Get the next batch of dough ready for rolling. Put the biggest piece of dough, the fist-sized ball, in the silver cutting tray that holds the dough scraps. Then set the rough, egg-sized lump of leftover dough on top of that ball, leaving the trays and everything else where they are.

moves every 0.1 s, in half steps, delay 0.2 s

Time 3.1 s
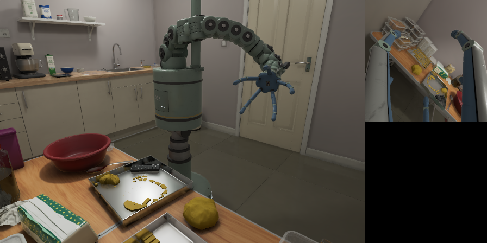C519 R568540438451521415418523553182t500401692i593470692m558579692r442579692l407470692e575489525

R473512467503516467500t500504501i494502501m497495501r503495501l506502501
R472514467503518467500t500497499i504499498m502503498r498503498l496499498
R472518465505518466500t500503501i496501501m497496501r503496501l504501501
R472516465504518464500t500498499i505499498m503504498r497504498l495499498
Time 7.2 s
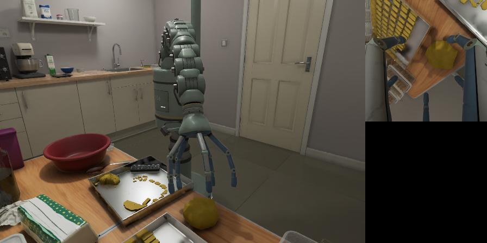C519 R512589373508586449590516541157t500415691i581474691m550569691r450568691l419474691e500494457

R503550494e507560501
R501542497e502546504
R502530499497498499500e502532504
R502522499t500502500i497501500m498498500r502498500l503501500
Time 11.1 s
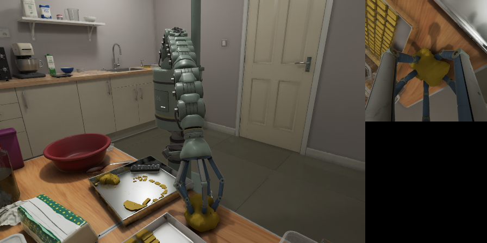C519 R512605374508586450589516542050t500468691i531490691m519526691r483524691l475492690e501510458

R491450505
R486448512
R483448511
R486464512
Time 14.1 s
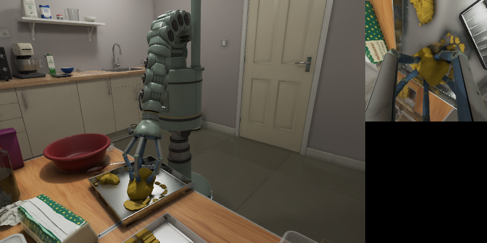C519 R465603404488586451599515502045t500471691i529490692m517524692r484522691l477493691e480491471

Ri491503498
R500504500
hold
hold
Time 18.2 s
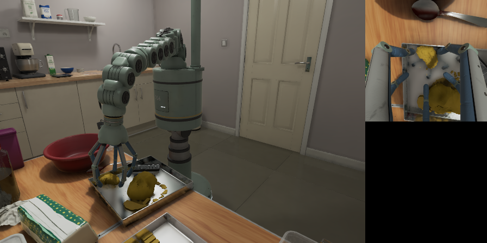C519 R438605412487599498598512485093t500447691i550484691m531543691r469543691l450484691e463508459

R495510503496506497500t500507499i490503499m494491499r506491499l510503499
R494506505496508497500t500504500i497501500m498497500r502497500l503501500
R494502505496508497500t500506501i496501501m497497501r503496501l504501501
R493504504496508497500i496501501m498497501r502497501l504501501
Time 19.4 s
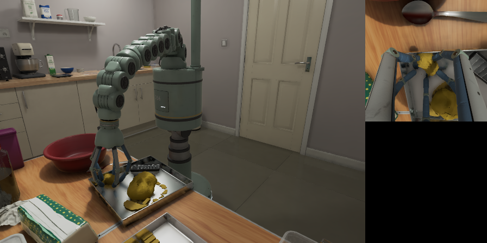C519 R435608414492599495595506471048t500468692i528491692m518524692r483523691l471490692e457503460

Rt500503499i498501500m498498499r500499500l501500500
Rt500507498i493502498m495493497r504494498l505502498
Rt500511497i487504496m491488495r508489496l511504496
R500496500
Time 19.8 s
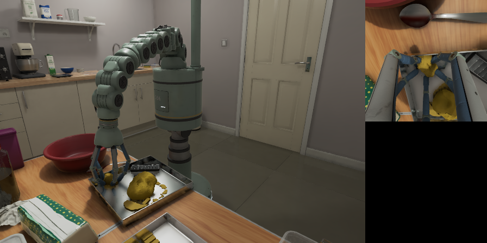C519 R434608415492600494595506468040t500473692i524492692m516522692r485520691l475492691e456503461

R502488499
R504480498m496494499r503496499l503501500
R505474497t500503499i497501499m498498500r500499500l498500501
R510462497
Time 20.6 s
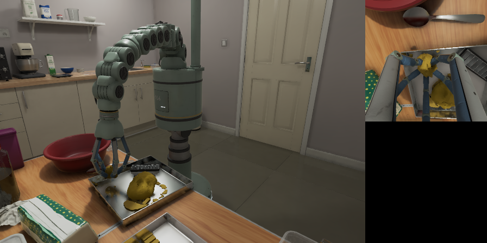C519 R437598414492599494595505468028t500478691i519494690m512516691r490514690l481494690e458491461

R512478496i499500500
hold
Ri499500500m500499500l499500500
Rr500501500
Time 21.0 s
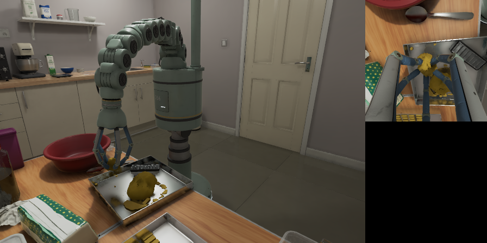C519 R440591412492600494595505468030t500477691i520493691m513517691r489516691l479493691e460486460

Ri499500500l499500500
R502498499t500501500
R507498496
R517498493498500501500
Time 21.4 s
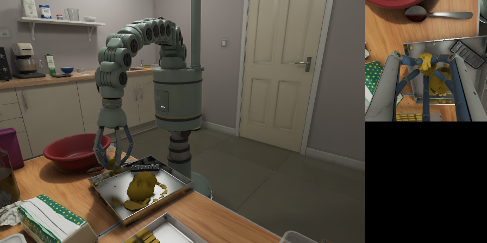C519 R440591412492600494595505468031t500477691i521493692m513518691r488516691l478493691e460487460

R531496490494500501500m500500499
R548494488491500500500l499500500
R568492483489500501500
R581496478489500501500m500499500
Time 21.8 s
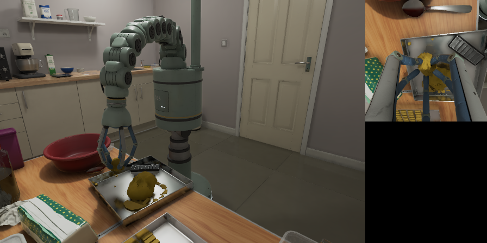C519 R446590410492599490595504468032t500476692i521493692m513518691r488516691l478493691e464483460

R582498475489500501500
R573506480489500501500
R552518486
R533524490496500500500
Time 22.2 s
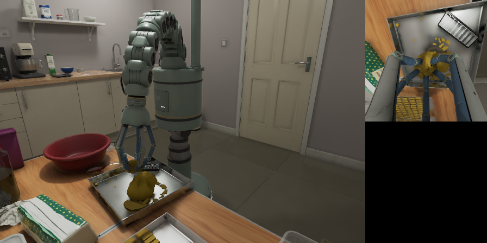C519 R463590405491598483595503468032t500477692i521493692m513518691r488516691l478493691e476481460

R515526494
R504520500497500499500
R498516501
R497516499
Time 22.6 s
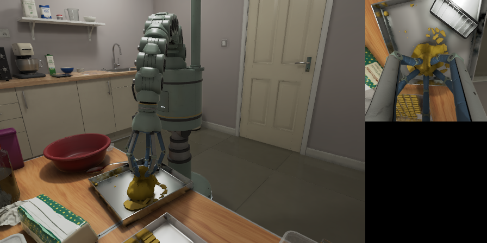C519 R467595404491598481595503468032t500477692i521493692m513518691r488516691l478493691e479485459

hold
R500506500
R500502500t500499500i502499500m501501500r498503500l498499500
R500500500i503499500
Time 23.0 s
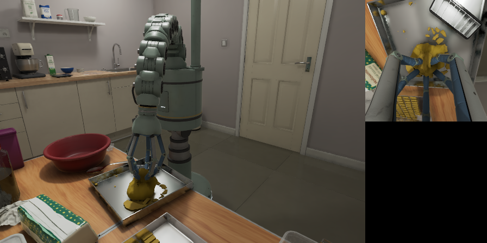C519 R467597404491598480595502468032t500477691i520493691m513518691r488517691l478493691e478486459

R500496500t500492500i509497500m505507500r494508500l493498500
R500494500t500486499i514495500m508511500r492511500l489496500
Rt500482499i519494500m510514500r490514500l485495500
Rt500487500m508511500r492511500l488496500
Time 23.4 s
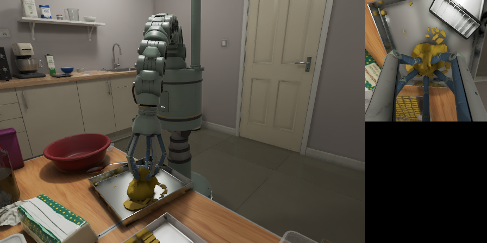C519 R467596404491598480595502468050t500468691i530490691m518525691r482525691l470490691e479485459

Rt500494500i506498500
hold
R500498500t500497500i503499500m502503500r498503500l496499500
R500492500t500492500i508497500m505507500r495507500l491497500
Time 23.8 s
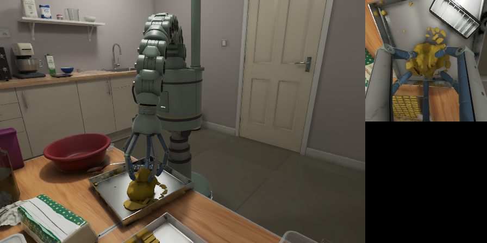C519 R467596404491598480595502468076t500455691i542486691m526536691r474535691l459487691e478485459

R500486500t500487500i513496500m508511500r492511500l487496500
R500478500498500501500t500484500i515495500m509513500r490513500l484495500
R498470501496500500500t500484500i516495500m510514500r490514500l484495500
R500454504493500499500t500489500i512496500r493510500l488496500
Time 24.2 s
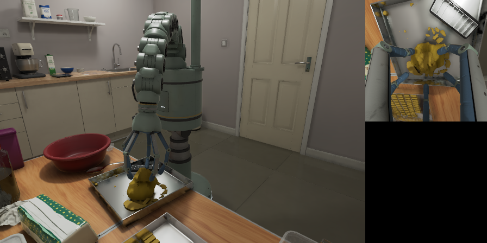C519 R467593404491597480595502468104t500441691i555482691m534547691r466547691l445482691e479483460

R498438510488500499500
R499422512478500500500
R501420520472498499500
R506422524468498499500
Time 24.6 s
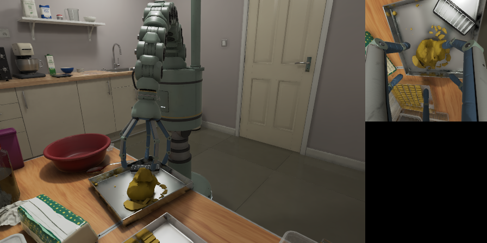C519 R467580404490595469595499467127t500430691i567478691m541556691r459556691l433478691e478468465

R505428527466498500500
R505438527468498499500
R501450524470498498500e510468549
R500466518477498499500
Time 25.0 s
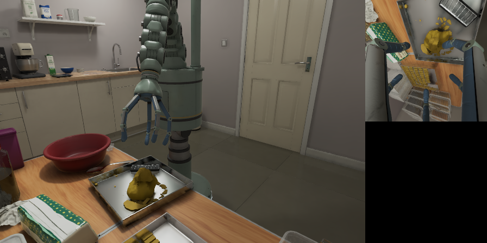C519 R468564408491584447595491470127t500430691i567478691m541556691r459557691l433478691e479454478

R501480515486498498500
R501492506
R500496500497500499500
hold
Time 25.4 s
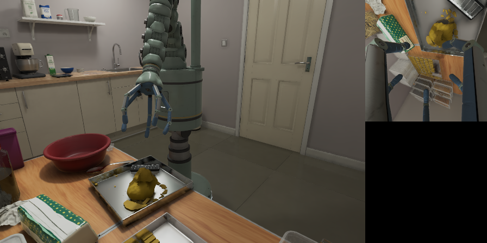C519 R468559411493577436595487473127t500430691i567478691m541556691r459557691l433478691e481451484

hold
hold
hold
hold
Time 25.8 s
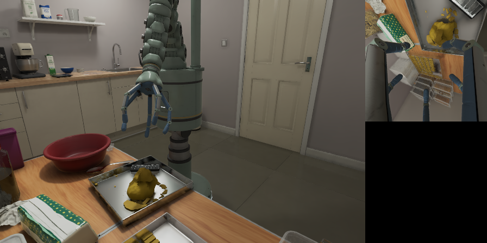C519 R468558411493577436595486473127t500430691i567478691m541556691r459557691l433478691e481451484

hold
hold
hold
hold
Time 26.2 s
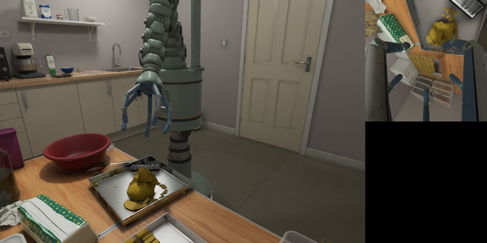C519 R468558411493577436595486473127t500430691i567478691m541556691r459557691l433478691e481451484

hold
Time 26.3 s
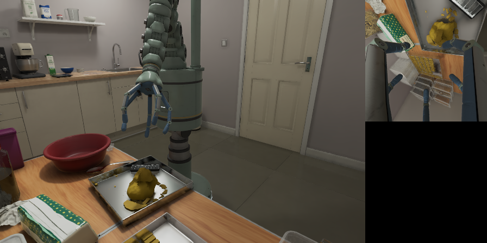C519 R468558411493577436595486473127t500430691i567478691m541556691r459557691l433478691e481451484

hold
hold
hold
hold
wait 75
done
